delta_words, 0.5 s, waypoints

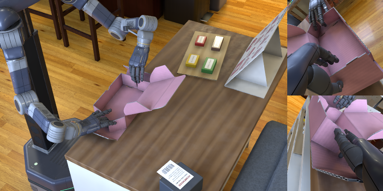R -250 1322 1215, 30 92 26, 73 -40 56, 2, tips 58 103 74, 31 147 93, 4 93 125, -29 131 110, -42 121 85. L -76 1213 1475, 7 99 11, 49 -13 86, 47, tips 12 -23 124, 22 -82 129, 4 -89 133, -13 -89 128, -33 -89 109. Base. Camera 1320, -3 68 74, 100 4 0

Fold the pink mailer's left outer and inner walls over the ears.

R left 1 down 12 away 4 tipnear 1 ccw 1 tipleft 2 close 2t499500501i483478519m500489499r496496502l507503498 L right 1 down 1 tipaway 0 open 32t500512500i502480496m500474496r498476493l495482492 B500500500
